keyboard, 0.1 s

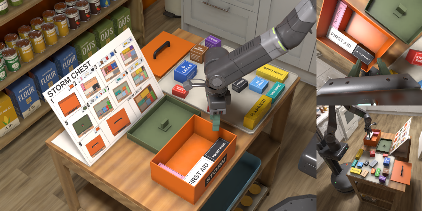R 137 1066 970, 0 99 -13, -5 13 99, 47. Camera 1215, -3 71 70, 100 4 0

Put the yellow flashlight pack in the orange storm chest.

> d15 w13 i1 q4
